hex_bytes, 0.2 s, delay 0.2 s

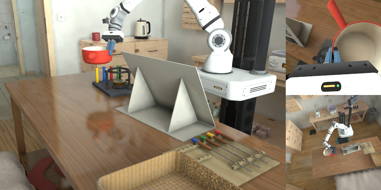R -178 233 1435, -19 87 -46, -90 4 44, 4. Base. Camera 449, 0 31 95, 100 -1 0

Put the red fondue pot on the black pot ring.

75663A77E9147FF653FFC800800800
